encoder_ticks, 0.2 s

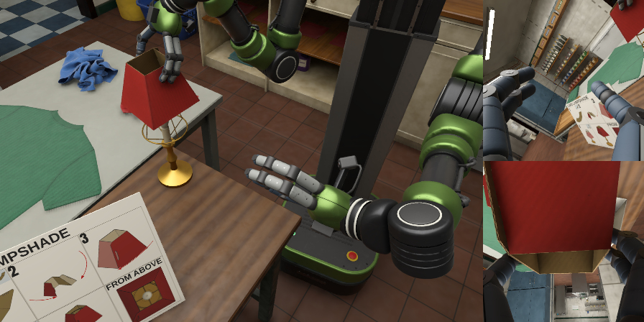R joints 31 9 139 -34 -106 -114, 435 -484 392, 48 -16 -86, 31 95 0, 93, tips 0 -56 145, 12 56 146, -12 52 147. L joints -9 44 57 66 -104 -54, 676 -105 439, 1 -99 16, -46 -15 -87, 70, tips 0 44 146, 12 -43 147, -12 -43 147. Torso joints 737. Camera 1007 24 857, -61 -30 -74, -43 90 -1
2401,2150,3630,1660,841,749,93,0,-56,145,12,56,146,-12,52,147,1951,2548,2701,2797,863,1437,70,0,44,146,12,-43,147,-12,-43,147,737

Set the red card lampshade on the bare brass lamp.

2402,2143,3627,1662,849,754,78,0,-51,146,12,51,147,-12,48,147,1951,2548,2702,2797,863,1437,70,0,44,146,12,-43,147,-12,-43,147,737
